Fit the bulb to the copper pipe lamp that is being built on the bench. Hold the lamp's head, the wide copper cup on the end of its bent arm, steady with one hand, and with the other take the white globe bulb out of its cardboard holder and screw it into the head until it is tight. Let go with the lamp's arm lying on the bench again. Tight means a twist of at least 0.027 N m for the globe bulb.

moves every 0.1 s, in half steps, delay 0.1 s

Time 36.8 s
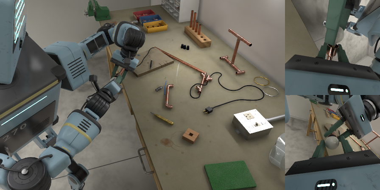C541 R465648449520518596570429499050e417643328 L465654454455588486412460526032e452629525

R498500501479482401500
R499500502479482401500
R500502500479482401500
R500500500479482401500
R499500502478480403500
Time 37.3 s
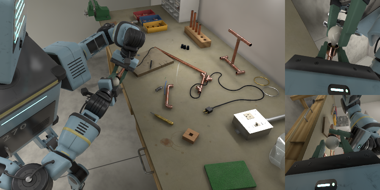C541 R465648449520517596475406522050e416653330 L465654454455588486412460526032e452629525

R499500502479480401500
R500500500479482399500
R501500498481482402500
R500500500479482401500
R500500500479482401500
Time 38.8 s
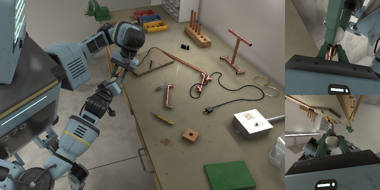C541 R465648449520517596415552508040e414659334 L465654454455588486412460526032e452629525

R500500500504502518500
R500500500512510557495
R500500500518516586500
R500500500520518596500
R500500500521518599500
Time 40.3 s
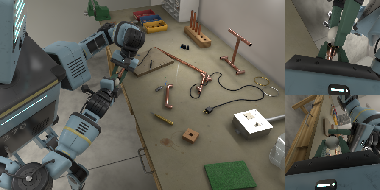C541 R465648449519518597528405512039e417648330 L465653454455588487412460526032e452629525

R500498500522520597500
R500498500522518597500
R500498500522518597500
R501498498522518597500 L500500500
R501498498520518596500
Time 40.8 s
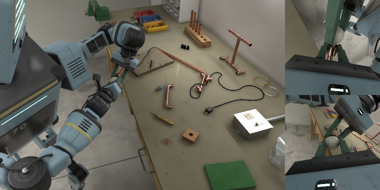C541 R465648450519517597593466487039e418639328 L465653454455588486412460527032e452629525

R501498498518518588500
R500498500514514570500
R501498498514512557500
R501498498513510553500e501494498
R501498498509508544500
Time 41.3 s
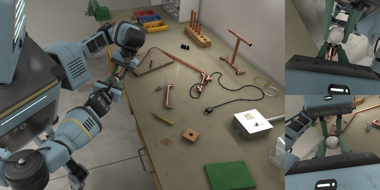C541 R465648450520517596590537475039e419633328 L465653454455588486412460527032e452629525

R501498498504504522500
hold
hold
R501500498500500500523
hold
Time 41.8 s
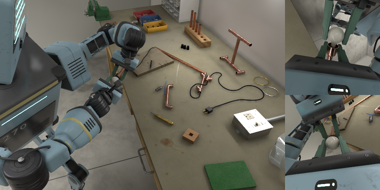C541 R465648450520517597583550474039e419632328 L465653454454588487413459526032e453629525

hold
R498502499
R498502499 L501500502
R498500491 L515500523501496498500
R495496482 L529500545503492495500
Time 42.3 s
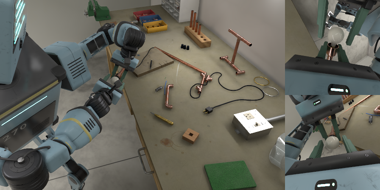C541 R465648449520517597583550474062e419632327 L466654455456589486412460526032e451630525

R493492471 L551502557506486491500
R491492462 L573504561511480489500
R492490454 L585506560511478489500e496498501
R490488454 L589506553509478488500e505490497
R490486454 L592504550510478486500e515484492
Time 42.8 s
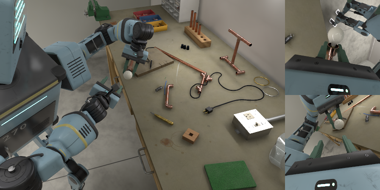C541 R463645440520517596583550474062e415630317 L483655470465593486406466509032e448630527

R490488454 L593504546512480487500
R491486456 L596506544511480489500
R492484459 L599508541509480488500
R494488467 L597510539510478486500
R494490476 L597510539510478484500
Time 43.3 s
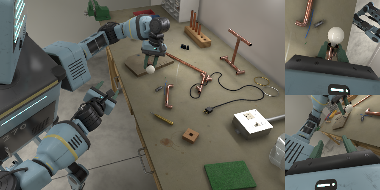C541 R461642428520517596583550474062e410629307 L509657483478597489403477488032e456628522

L600512537512476485500
R499498496 L598516535512474485500
L591520531513472483500
L580526528513472483500
L567540522512476487500
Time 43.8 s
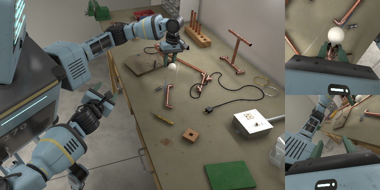C541 R460641425520518596583550474062e409628306 L534662492493600496407492464032e466626516

L556556515509482490500
L537566508504482493500
L518568503501480496500
L506554502500482500500
L501532498500488500500
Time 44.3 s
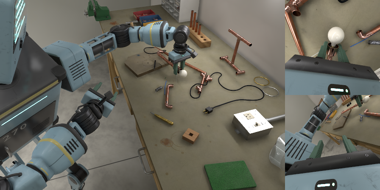C541 R460641425520518596583550474062e409628306 L544678496500600500415500447032e468627513

L501514498
hold
hold
L500502500498500499516
hold
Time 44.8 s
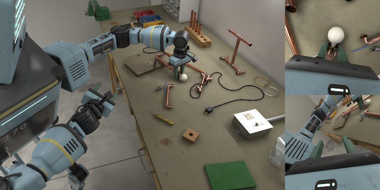C541 R460641425520517597583550474062e409628306 L544681496500600501417500444032e468627513

hold
hold
L500496500
L498472499
L496444499500500500527
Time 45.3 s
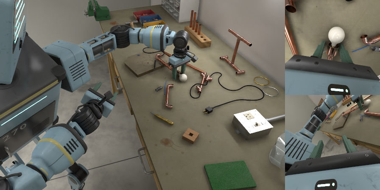C541 R460641425520517597583550474062e409628306 L544680496500600500417500444048e468627514

L492420498504500493500
L488406497507498483500
L484410498506498479500
L485426496506500479500
L490458497506500487500
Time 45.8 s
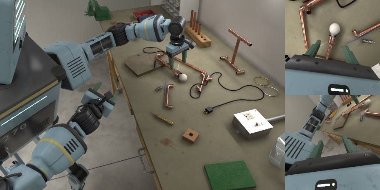C541 R460641425520517597583550474062e409629306 L541658495512599504418512444075e464627517

L496486499
L500500500500500500500
hold
L501502502498500499463
L511506520496500499500
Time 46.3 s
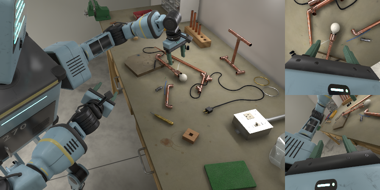C541 R460641425520517597583550474062e409628306 L540655495516598506419517444075e463627518

L524514542490500497500
L535520563485498496500
L540522575481496495500
L544524576475496493500
L545526572473496493500
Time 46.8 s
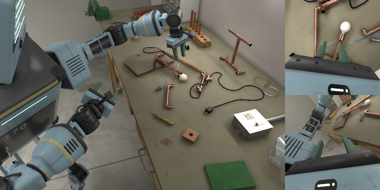C541 R460641425520517596583550474062e409628306 L548659510519598493420511441038e464627517

L540528560471496492500
L536526545469496492500
L531530529475496491500
L527536516485498494500
L525540509488498497500
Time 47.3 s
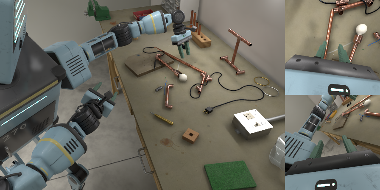C541 R460641425520518596583550474062e409628306 L558667522527591470423501436038e473625509

L526548497
L523558483
L517550484501500498500
R499500502 L508530492e517518476
L505512497e516508477
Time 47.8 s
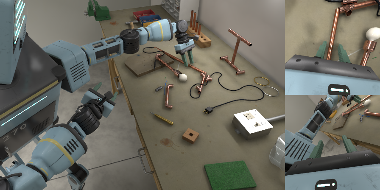C541 R460641425520517596583550474062e409628306 L563679520528590466423500436038e481628500

hold
L500500500
L498500501499500502471
hold
L500500500
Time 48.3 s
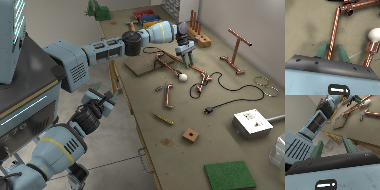C541 R460641425520517596583550474062e409628306 L563681520528590466423500436024e483629497

L502500501500500500500
hold
hold
hold
L490500506500506500500
L478500511500512500500e483498524
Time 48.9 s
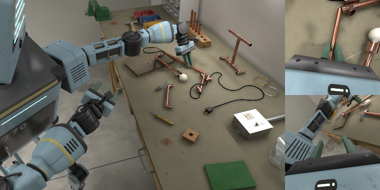C541 R460641425520517597583550474062e409628306 L563681520529590467424500435015e483629497

L471500517500516500500e484500523
L463500521500520500500e481500524
L461500521500522500500e481498526
L461502521500520500500e481498526
L466502518500518500500e485500519
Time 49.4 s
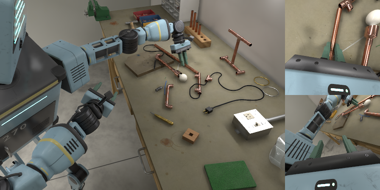C541 R460641425520517597583550474062e409628306 L555681524523590462414500448016e478629503

L471502515500514500518e491500512
L485502508499508502500e497500505
Le499498502
hold
L502496499e498494501
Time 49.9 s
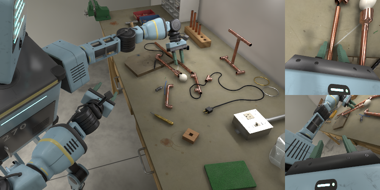C541 R460641425520517596583550474062e409628306 L549681528519590460410500457034e477629505

L501470498
L496444501501500498500
L495438497503500495500
L493442496506500491500
L494446498507500489500
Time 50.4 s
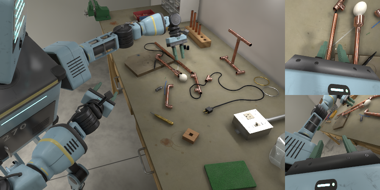C541 R460641425520517597583550474062e409628306 L549670527521590461410502457034e468626514

L492444498506500487500
L488438492509500484500
L485444494509500484500
L490468497505500491500
L499492498
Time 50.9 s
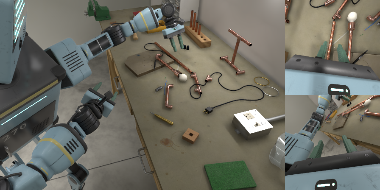C541 R460641425519517597583550474062e409628306 L547656526532589467411516458034e459630520

L502502499500500500500
hold
L500500500
hold
hold
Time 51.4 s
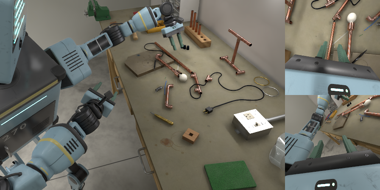C541 R460641426520517597583550474062e409628306 L546655526533589468411517458034e459630521

hold
hold
hold
hold
hold
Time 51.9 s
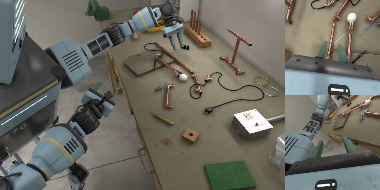C541 R460641425520517597583550474062e409628306 L546655526533589468411517458034e459630521

hold
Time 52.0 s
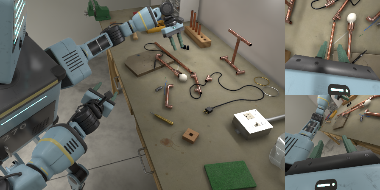C541 R460641425520517596583550474062e409628306 L546655526532589468411517458034e459630521

hold
hold
hold
hold
hold
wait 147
done
